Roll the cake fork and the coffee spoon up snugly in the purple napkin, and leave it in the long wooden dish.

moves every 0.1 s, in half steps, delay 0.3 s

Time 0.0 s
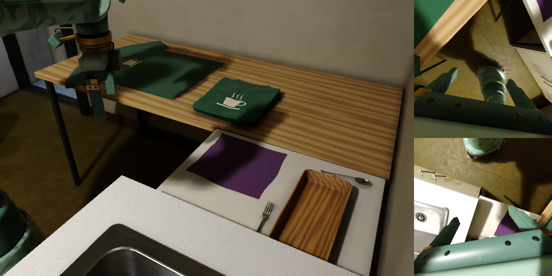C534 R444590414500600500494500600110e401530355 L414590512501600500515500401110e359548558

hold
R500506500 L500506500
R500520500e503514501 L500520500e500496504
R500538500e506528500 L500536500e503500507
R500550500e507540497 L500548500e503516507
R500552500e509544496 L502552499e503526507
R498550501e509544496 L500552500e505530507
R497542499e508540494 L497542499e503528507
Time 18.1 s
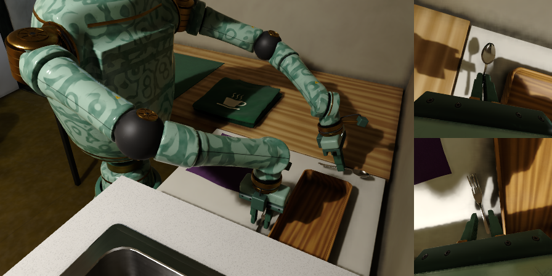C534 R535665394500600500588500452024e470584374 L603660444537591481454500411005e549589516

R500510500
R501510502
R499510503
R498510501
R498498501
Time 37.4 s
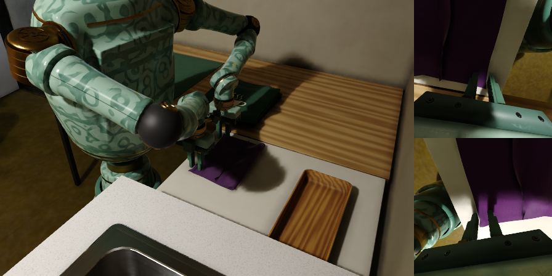C534 R492668455503600499586497449016e477588389 L515668495503600498414504551016e537589561

R503504497501500502495 L504504498500500500495
R505504496 L506504498
hold
hold
hold
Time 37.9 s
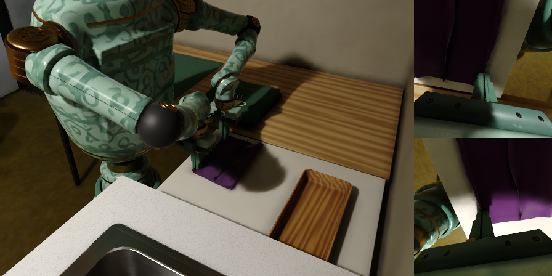C534 R493668455502600499586498449002e477588389 L516668495503600498414504551002e537589561

hold
R508484494 L509484496501500502500
R517464489501500502500 L518464490504500505500
R530454483502500506500 L529452481505500507500
R539456475503502507500 L539454475506500508500
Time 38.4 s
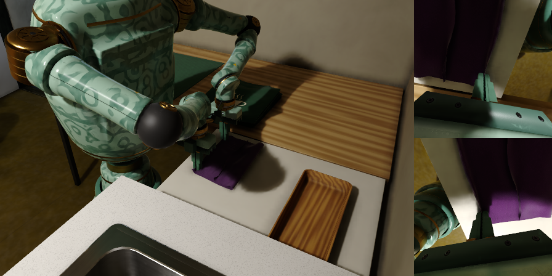C534 R493668454502600499586498449002e477588389 L516668495503600498414503551002e537589561

R550464468506502508500 L550466470507500510500
R559474464507500510500 L557476465507500510500
R561486464507500510500 L561484464507498510500
R561492464507500510500 L559492464504498509500
R557500465507500510500 L557500465504500509500
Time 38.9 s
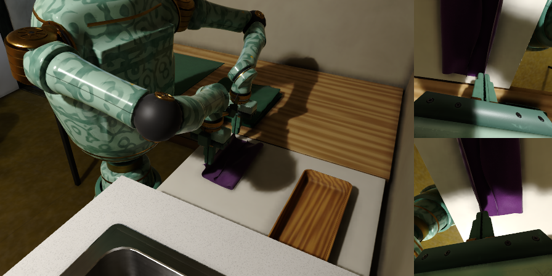C534 R504657448496600502586505449002e477581384 L527658489495600503414494551002e541583557

R553508467506500508500 L552508469506500508500
R550514470506500508500 L550514470506500508500
R547516472504500509500 L548516471506500508500
R539518475502500506500 L540516477
R531518480 L530518483501500502500
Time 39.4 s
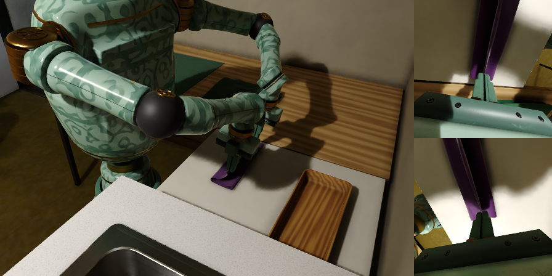C534 R520657439486599508585516450002e478579385 L542657480486599508415483550002e546583546

R524518485 L523520488
R522520486 L523520488
R522520486 L522520486
R520518485500500500518 L519518488502500499518
R511510491 L512510493
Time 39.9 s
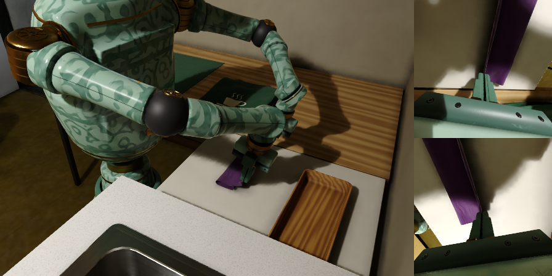C534 R528662434482598510584521450002e480583392 L551662475481598510416479550002e548586537

hold
hold
R501498502499500498500 L498498501497500499500
R506492498498500494500 L505490496496500495500
R508480494494500492540 L508480494494500492540
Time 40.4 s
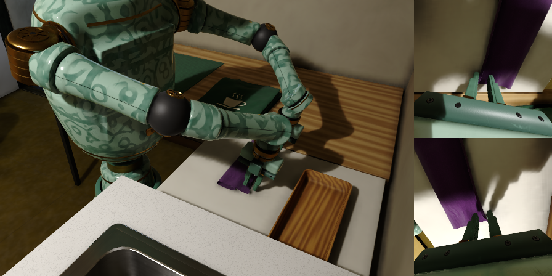C534 R532665431482598511584521450020e481585397 L555665472482598511416478549020e548588533

R498468501490500487540 L496468502491500484540
R479462513488500481540 L478462514490500481527
R450476530490500482511e485480450 L452476529490500482500
R429496543495500487500 L433498541493500488500
R433506541497500493500 L434508539495500493500
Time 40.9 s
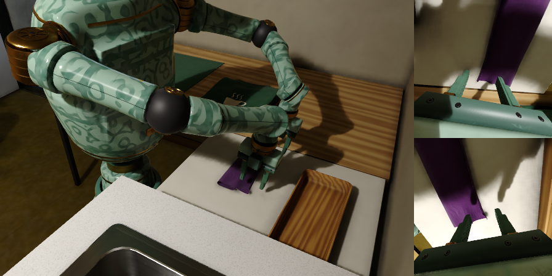C534 R533661431490599505585511449062e481582393 L555660472490599506414489550064e548586537

R450506530496500495500 L452506529496500495500
R472504516 L472504516
R490502507
hold
hold
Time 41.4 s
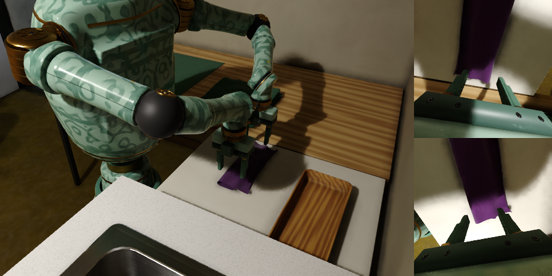C534 R518660440501600499586499449064e478579385 L541660481500600499414500550064e544585550

R498516501 L500516500
R498532501 L498532501
R498538501 L498538501
R498532501 L499532503
R500520500 L499520503
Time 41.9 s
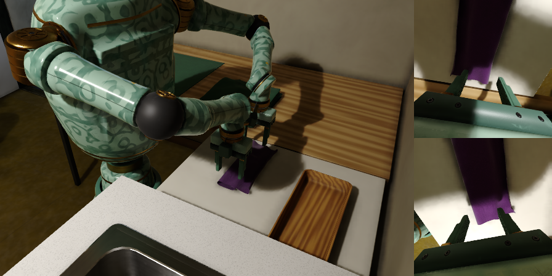C534 R517663440500600499586500449064e478580385 L540662481500600500414500551064e544586551

hold
hold
R499500498500500500497 L500502500502500499497
hold
R498500501500500500497 L498500501500500500497
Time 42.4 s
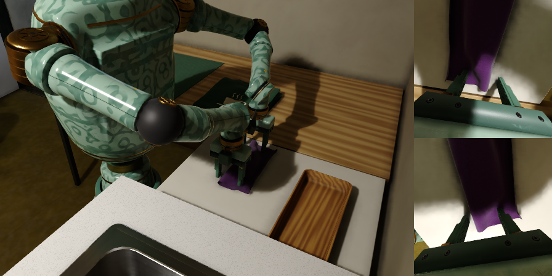C534 R517668440500600499586500449064e478585387 L540668481500600500414500551064e543589550

hold
R498500501500500500497 L498500501501500502497
hold
R500500500500500500497 L499500498500500500497
hold
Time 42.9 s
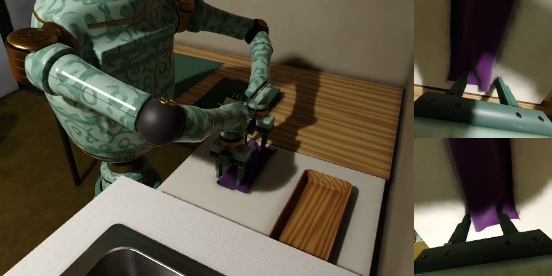C534 R517668440500600499586500449054e477584387 L540668481500600500414500551055e543589550

R500500500500500500497 L498502501500500500497
hold
R498500501500500500497 L498500501500500500497
hold
R500500500500500500497 L500500500501500502497
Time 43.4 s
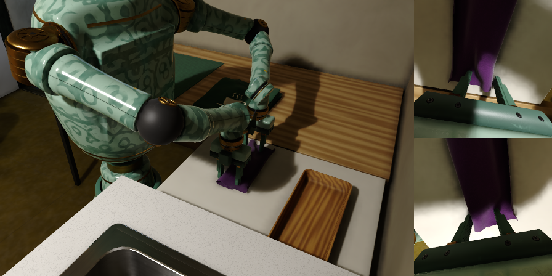C534 R518668440500600499586499449049e477584387 L540668481500600500414500551049e543589549

hold
R500500500500500500497 L500500500500500500497
hold
R498500501500500500497 L499502503500500500497
hold
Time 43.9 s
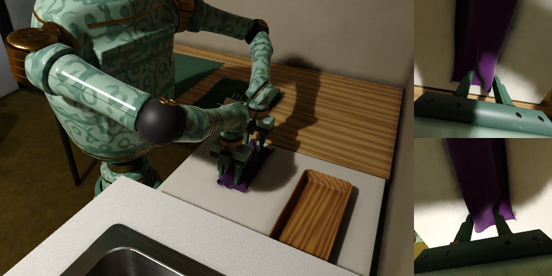C534 R518668440500600499586499449043e477584387 L540668481500600500414500551043e543589549

R498500501501500502497 L498500501500500500497
hold
R500500500500500500497 L500500500500500500497
hold
R500500500500500500497 L498500501500500500497
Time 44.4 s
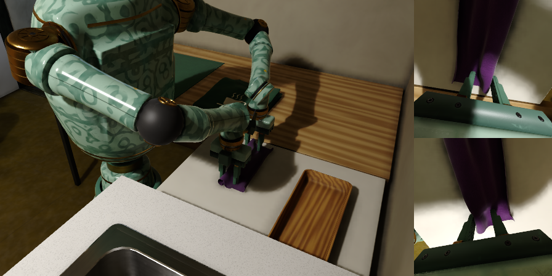C534 R517668440500600499586500449034e477584387 L540668481500600500414500551035e543589550

hold
R498500501500500500497 L500500500501500502497
L500500500
R499500498500500500497 L500500500500500500497
hold
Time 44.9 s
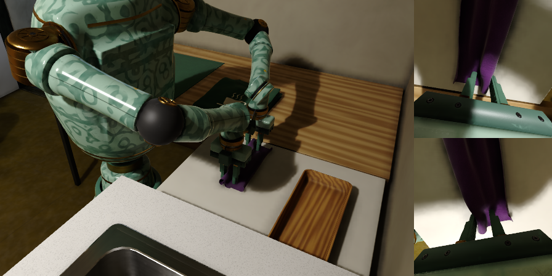C534 R518668440500600499586500449025e478584387 L540668481500600500414500551026e543589550

R500500500500500500497 L498500501500500500497
hold
R498500501500500500497 L500500500500500500497
hold
R500500500500500500497 L500500500500500500497
